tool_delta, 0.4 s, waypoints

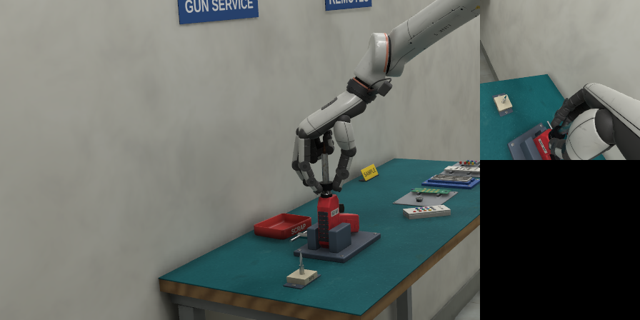R 156 372 1550, 0 100 1, -100 0 9, 18, tips 21 47 176, 34 86 177, 8 86 177, -15 61 80, -31 59 72. Base. Camera 1305, -1 20 98, 100 7 0

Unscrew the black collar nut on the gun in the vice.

R499501498499501429485t501522493i498489496m500490496r500501500l501500500 B500500500
